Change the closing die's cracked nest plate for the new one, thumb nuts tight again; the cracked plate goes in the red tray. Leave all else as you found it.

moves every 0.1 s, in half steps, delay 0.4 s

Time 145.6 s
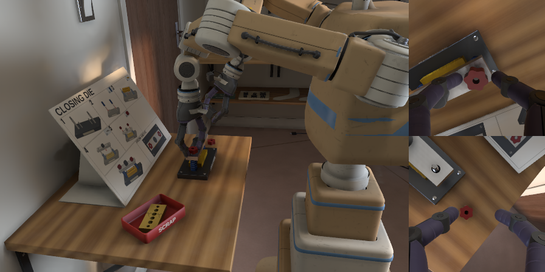C525 R501602510453588495453480586044t500470646i500530646e545508555 L487608460500600500456500410035t500526646i500475647e509520413

L503498497500386500500e499506502
L503496497499394502500
L503496497499430502500e501502503
hold
hold
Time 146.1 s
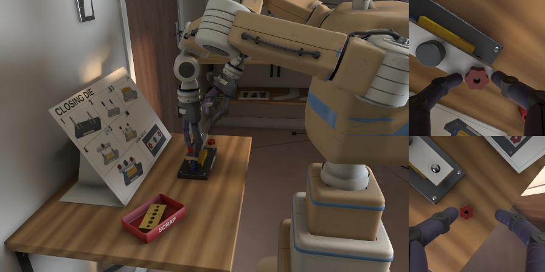C525 R501602510453588495453480586044t500470646i500530646e545508555 L487608460501600500556500417035t500526646i500475647e509521413

hold
Lt500495500i500505500
hold
Lt500495500
Lt500496499i500506499
Lt500488495i500518493
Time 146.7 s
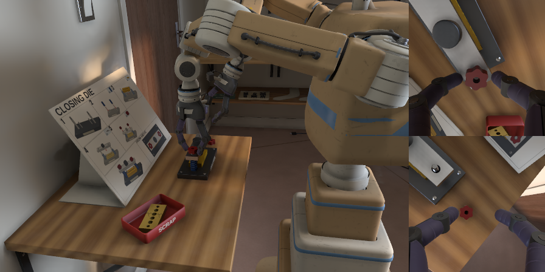C525 R501602510453588495453480586044t500470646i500530646e545508555 L487608460500600500578500438035t500526646i500475647e509521413

L501498498t500481492i500529487
L501498498500506500500t500482493i500526488
L501498498500548500500i500525490
L503496497502592501500i500524490
L503496497502618501500t500484494i500523491
L501498498501620498500i500523491
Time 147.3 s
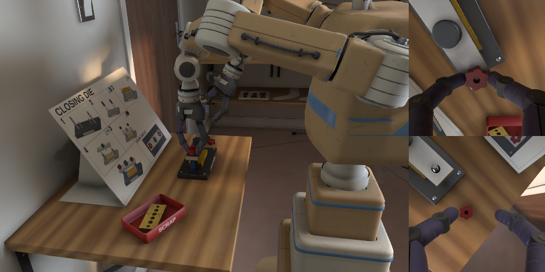C525 R501602510453588495453480586044t500470646i500530646e545508555 L487608460500600500577500437023t500520645i500480646e509521414

L501498498500622500500t500486494i500522491e514476514
L503496497500620500500t500486495i500521492
L503496497500622500500i500520492e506492507
L502498496500620500500t500487495e498508504
L502498496500620500500e497508501
